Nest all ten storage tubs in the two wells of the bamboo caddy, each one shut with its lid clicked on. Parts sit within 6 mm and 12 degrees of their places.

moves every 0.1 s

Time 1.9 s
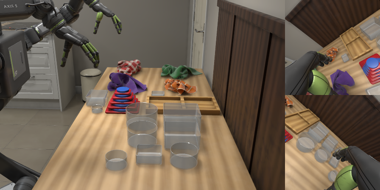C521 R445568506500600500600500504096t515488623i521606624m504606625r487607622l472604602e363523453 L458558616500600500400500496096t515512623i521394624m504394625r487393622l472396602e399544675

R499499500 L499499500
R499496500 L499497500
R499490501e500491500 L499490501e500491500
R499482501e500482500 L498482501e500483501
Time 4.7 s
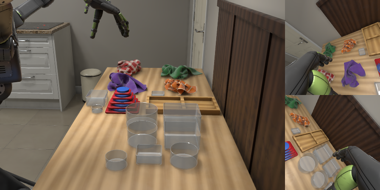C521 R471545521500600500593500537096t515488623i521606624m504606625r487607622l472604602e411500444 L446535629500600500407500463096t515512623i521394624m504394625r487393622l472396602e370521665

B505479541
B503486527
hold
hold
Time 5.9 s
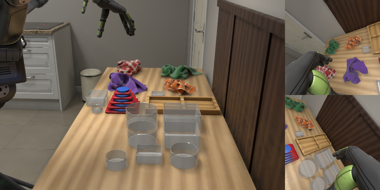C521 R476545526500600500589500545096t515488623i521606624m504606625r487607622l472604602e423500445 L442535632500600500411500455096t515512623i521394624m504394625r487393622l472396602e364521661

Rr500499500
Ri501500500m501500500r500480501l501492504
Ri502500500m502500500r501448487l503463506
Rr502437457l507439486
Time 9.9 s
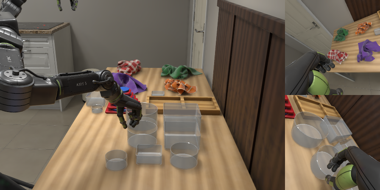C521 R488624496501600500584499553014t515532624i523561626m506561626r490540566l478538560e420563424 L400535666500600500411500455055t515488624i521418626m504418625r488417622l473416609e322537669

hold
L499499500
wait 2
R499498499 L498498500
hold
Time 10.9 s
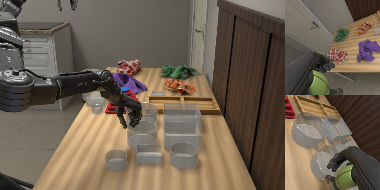C521 R488625496501600500584499554014t515532624i523561626m506561626r490540566l478538560e420562424 L400535667500600500411500455055t515488624i521418626m504418625r488417622l473416609e322536669

R501515501e508494503
R500513500t500505500i500495500m500494500e499514502
R499509500
R498503499t500505500i500494500m500494500
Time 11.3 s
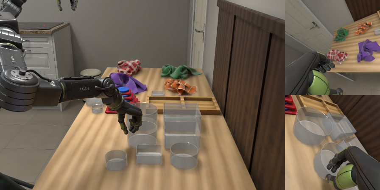C521 R489631496500600500584500554010t515534624i523559626m507558626r490540566l478538560e422564425 L400535667500600500411500455055t515488624i521418626m504418625r488417622l473416609e322536669

Rt500505500i500494500m500494500
R498499499t500504500i500494500m500495500
hold
Rt500505498i499497498m499497498l501501499
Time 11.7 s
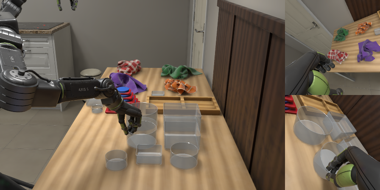C521 R488631496500600500584500554000t515538625i524553626m507553626r490540566l478538560e421563425 L400535667500600500411500455055t515488624i521418626m504418625r488417622l473416609e322537669

Rt501511495i499495497m499496496r500500497l501501498
Rt502516494i498494497m499494496l501500497 L499499499
Rr500500497l501500497
Rt501514495r500500497
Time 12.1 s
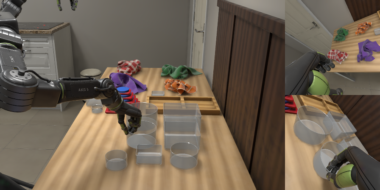C521 R488631495500600500584500554000t515539624i523553625m506553625r490540563l479539557e421563425 L400535666500600500411500455055t515488624i521418626m504418625r488417622l473416609e322537669

Rr500500497l501500497
R499497499501501497500i499493497r500500497
R499494499503501495500e492499496
R498491499504500494500m500493496r500500497l500500498e487504495
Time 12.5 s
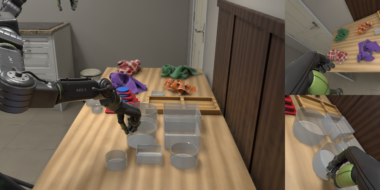C521 R488630496504600502584496553000t515540624i524553625m506553625r490540560l480539554e419563424 L400535666500600500411500455055t515488624i521418626m504418625r488417622l473416609e322537669

R498486498503500494500
R498481498
R499475499m499492496r499501498l500501499
R500464502
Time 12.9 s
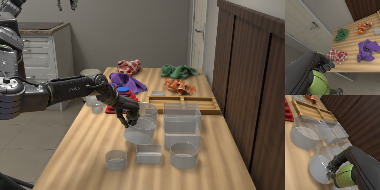C521 R488623495509599505584490553000t515540624i524553625m507554626r490540558l479539552e414567422 L400535666500600500411500455055t515488624i521418626m504418625r488417622l473416609e322536669

R500454506
R500453519t502512496r500502499l500501499
R500457533
R500471545
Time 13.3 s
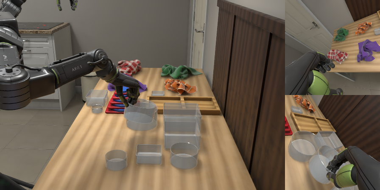C521 R488603503509599505584490553000t515540624i524553625m507554626r490542556l478541551e421558424 L400535666500600500411500455055t515488624i521418626m504418625r488417622l473416609e322536669

R500486552500499500500e548428531
R500495553
R499501553
R500503541501500500500
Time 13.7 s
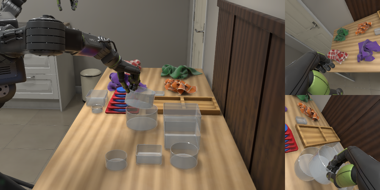C521 R489600526509600504584490554000t515540624i524553625m507554626r490542556l478541551e441531441 L400535667500600500411500455055t515488624i521418626m504418625r488417622l473416609e322536669

R499505527
R499502512
hold
hold
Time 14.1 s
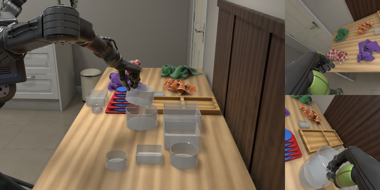C521 R489602534509600504584490554000t515540624i524553625m507554626r490542556l478541551e447527449 L400535667500600500411500455055t515488624i521418626m504418625r488417622l473416609e322536669

hold
hold
R500500500
R501500500
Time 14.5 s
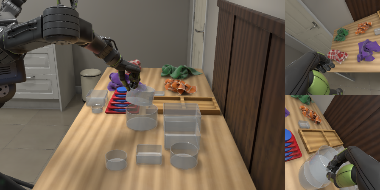C521 R489602534509600505584490554000t515540624i524553625m507554626r490542556l478541551e447527449 L400535667500600500411500455055t515488624i521418626m504418625r488417622l473416609e322536669

R502500501499500500500
R503500501
R503501501499500499500
R502503500499500499500
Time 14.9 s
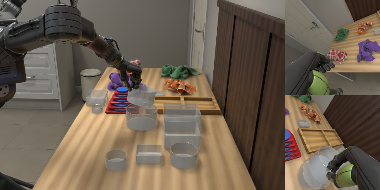C521 R490603534509600503584491554000t515540624i524553625m507554626r490542556l478541551e448527450 L400535667500600500411500455055t515488624i521418626m504418625r488417622l473416609e322536669

R501508500
R500516500e505499508
R499525499500500500500e508499514
R499530499e510502516
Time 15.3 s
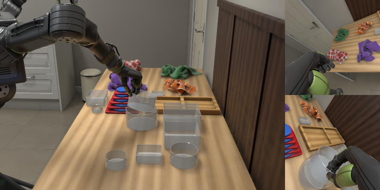C521 R491610534509600502584491554000t515540624i524553625m507554626r490542556l478541551e451527454 L400535667500600500411500455055t515488624i521418626m504418625r488417622l473416609e322537669

R498533499e511505515
R497529499e510507515
R497522498e508505512
R497513498e505502508
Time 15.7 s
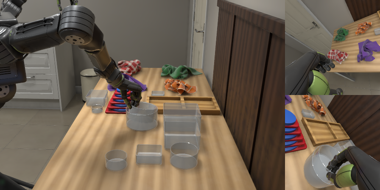C521 R490622534509600502584491554000t515540624i524553625m507554626r490542556l478541551e455529461 L400535667500600500411500455055t515488624i521418626m504418625r488417622l473416609e322536669

hold
hold
Rt502512496m499491495r500501499l500501500
hold
R500499498
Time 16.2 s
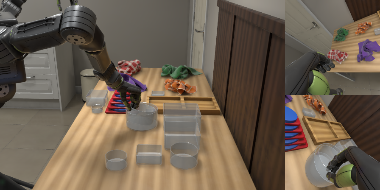C521 R490624534509600502584491554000t515540624i524553625m507553626r490543556l478542551e455529461 L400535667500600500411500455055t515488624i521418626m504418625r488417622l473416609e322536669

R501499498
R502499498
hold
Rt501507498i499496499m499495498
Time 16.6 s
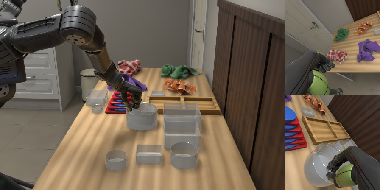C521 R491624533509600502584491554000t515540624i524553626m507554626r490543556l478542551e455529461 L400535667500600500411500455055t515488624i521418626m504418625r488417622l473416609e322536669

Rt500501500i500499500m500499500
R499498499t500498500i500502500m500502500
R500497499t500496500i500505500m500504500
R500497499t500493500i500508500m500508499r500499502l500499501
R499496500t500493500i500507500r500498504l500498504
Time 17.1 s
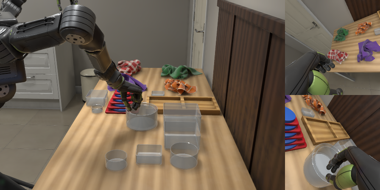C521 R491624533509600502584491554007t515536624i524558626m507558626r490543556l478542551e455529461 L400535667500600500411500455055t515488624i521418626m504418625r488417622l473416609e322536669

R499494500t500497500i500504500m499504500r500497505l501497504
R499492499m499501500r500499506l501499505
R499492499
R499493499r500500502l500500503
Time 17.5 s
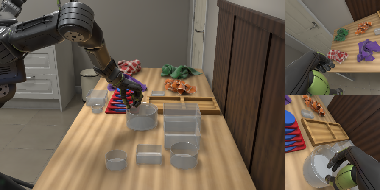C521 R491621533509600502584491554014t515532624i524562626m506562625r490541563l479539556e454527461 L400535667500600500411500455055t515488624i521418626m504418625r488417622l473416609e322536669

R500494499r500500502l500499502
Rr500500502l500500502
hold
Rr500500502
hold
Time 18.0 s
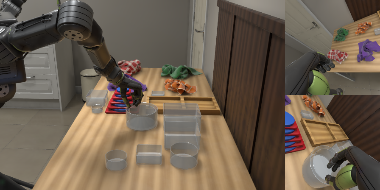C521 R491620533509600502584491554014t515532624i524562626m506562625r490541565l478539559e454526461 L400535667500600500411500455055t515488624i521418626m504418625r488417622l473416609e322536669

B500498504
B501492517
B502484536
B503478550
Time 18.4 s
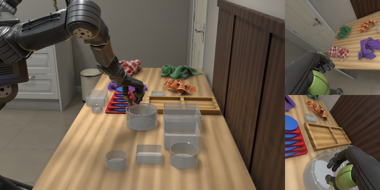C521 R492619539509600502581491558014t515532624i524562626m506562625r490541566l478539559e460526463 L394535667500600500413500450055t515488624i521418626m504418625r488417622l473416609e317536665

B504476555
B504478549
B503483536
B501492518
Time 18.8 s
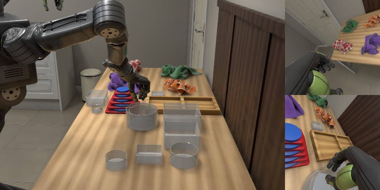C521 R498620551508600504571491570014t515532624i524562626m506562625r490541566l478539559e476526472 L382535662500600500422500438055t515488624i521418626m504418625r488417622l473416609e305536651

R497498502500500500500
hold
hold
hold
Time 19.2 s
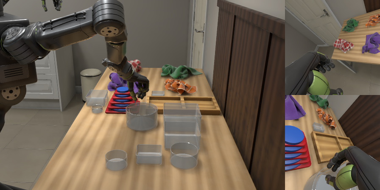C521 R497620552509600504571491570014t515532624i524562626m506562625r490541566l478539559e476526473 L380535664500600500422500437055t515488624i521418626m504418625r488417622l473416609e304536650

hold
hold
hold
hold
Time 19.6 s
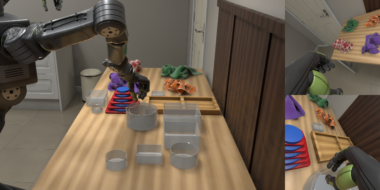C521 R497620552508600504571491570014t515532624i524562626m506562625r490541566l478539559e476526473 L381535663500600500422500438055t515488624i521418626m504418625r488417622l473416609e304536650

hold
R502499491
R506499481
R512499467500499501500
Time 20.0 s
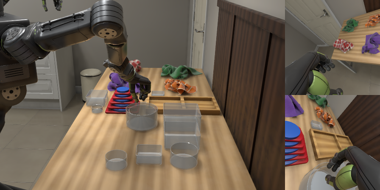C521 R499620546508600504571491570014t515532624i524562626m506562625r490541566l478539559e475526469 L381535664500600500422500438055t515488624i521418626m504418625r488417622l473416609e304536650

R516500455499499501500
R518500447499499501500e481495463
R518500444499499502500
R519500444499499502500
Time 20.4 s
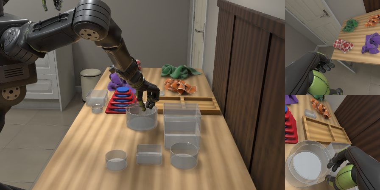C521 R506620526506600503570493571014t515532624i524562626m506562625r490541566l478539559e467524452 L381535663500600500422500438055t515488624i521418626m504418625r488417622l473416609e304536650

R520501443498499502500
R520501443
R520500441498499501500
R519501441498499502500
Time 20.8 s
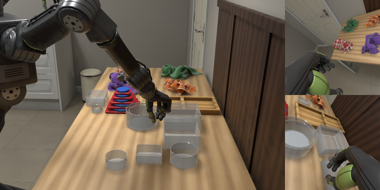C521 R516620497504600502569496572014t515532624i524562626m506562625r490541566l478539559e460518447 L381535663500600500422500438055t515488624i521418626m504418625r488417622l473416609e304536650

R519500442498499502500
R519501443
R520501443499499502500
R518506446
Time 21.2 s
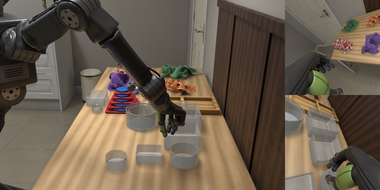C521 R524620475502600501568498573014t515532624i524562626m506562625r490541566l478539559e460517448 L381535663500600500422500438055t515488624i521418626m504418625r488417622l473416609e304536650

R516511451498500501500
R510517468
R505520485
R501513496500500500500
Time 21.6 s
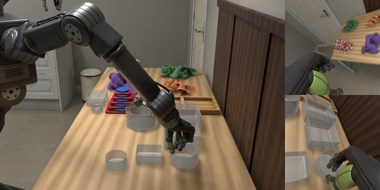C521 R528628460501600499568500574014t515532624i524562626m506562625r490541566l478539559e462526445 L381535663500600500422500438055t515488624i521418626m504418625r488417622l473416609e304536650

hold
hold
hold
hold
hold
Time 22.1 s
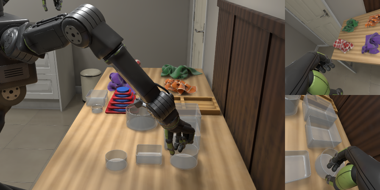C521 R528628460501600499568500574014t515532624i524562626m506562625r490541566l478539559e462527445 L381535663500600500422500438055t515488624i521418626m504418625r488417622l473416609e304536650

R501503499500500499500
R502507498
R501509499500500499500
R499508500t500504500i500494500m500495500
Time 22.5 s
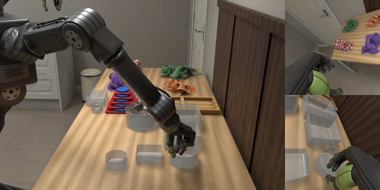C521 R529631459502600499568500574014t515532624i524562626m506562625r490541566l478539559e463530444 L381535663500600500422500438055t515488624i521418626m504418625r488417622l473416609e304536650

R498505500
R499501499t500504500i500493500m500495500
R499499499t500504500i499493500m500495500
R498499499t500504500m500495500
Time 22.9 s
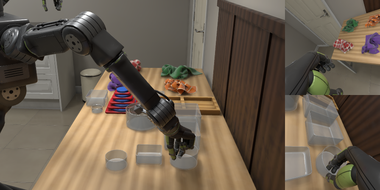C521 R529632459502600499567499574004t515537624i524555626m506556626r490541566l478539559e463531443 L381535663500600500422500438055t515488624i521418626m504418625r488417622l473416609e304536650

Rt500502500i499497499m500495500
Rt500503499i499496498m500499499
Rt501509497i499494498m500498498r500500498l501500498
Rt501514495i499493497m499496497r500500497
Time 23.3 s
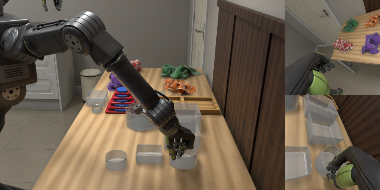C521 R529633459502600499568499574001t515537624i524553626m506554625r490541566l479539559e463531443 L381535663500600500422500438055t515488624i521418626m504418625r488417622l473416609e304536650

Rl501500497
Rt501514495i498491497m499494497r500500497
R499498500r500500497l500500498
R499496500l500500498
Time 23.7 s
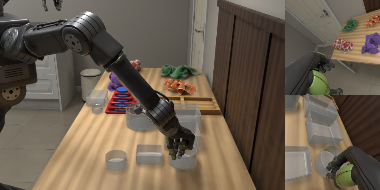C521 R529633459502600499568499574000t515538624i524552626m506554625r490540562l479540556e463531443 L381535663500600500422500438055t515488624i521418626m504418625r488417622l473416609e304536650

R499494501499500501500t502514495r500500497l500500498
R499490501498500502500t502515495l500501498
R499486501497500502500r500500497l500501498
R500481501
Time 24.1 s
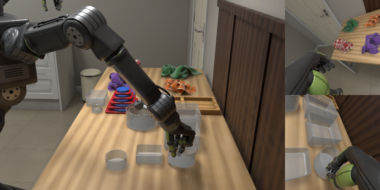C521 R529629459500600496568503574000t515538624i525552626m506554625r491540559l479540553e463527446 L381535663500600500422500438055t515488624i521418626m504418625r488417622l473416609e304536650

R499475501t502514495m500493497r499501498l500501498
R498463503500499501500
R496453508500497501500
R491452520500493500500r500501499l500501499
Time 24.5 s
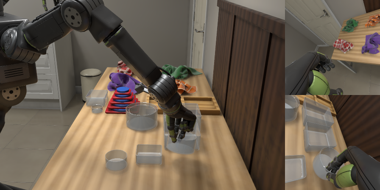C521 R528614461499600496566504575000t515538624i525552626m506554626r490541557l478541551e461515450 L381535663500600500422500438055t515488624i521418626m504418625r488417622l473416609e304536650

R485460532500489500500
R481473543499486501500
R480486549499484501500r500502499
R479494552500483500500
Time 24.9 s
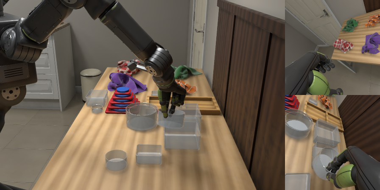C521 R521602478500600494550505586000t515538624i525552626m506554626r490542556l478542551e458503458 L381535663500600500422500438055t515488624i521418626m504418625r488417622l473416609e304536650

R478498551500483500500
R478499550500483500500
R478498550500484500500e504497515
R478498551500483500500e505499513
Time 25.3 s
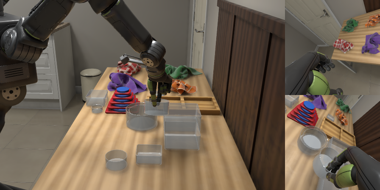C521 R512602501501600493527506596000t515538624i525552626m506554626r490543556l478542551e459500465 L381535663500600500422500438055t515488624i521418626m504418625r488417622l473416609e304536650

R478498550500483500500e507503510
R479499548500484500500e509505509
R481500545500486500500e510507511
R485502534501489500500e509508509
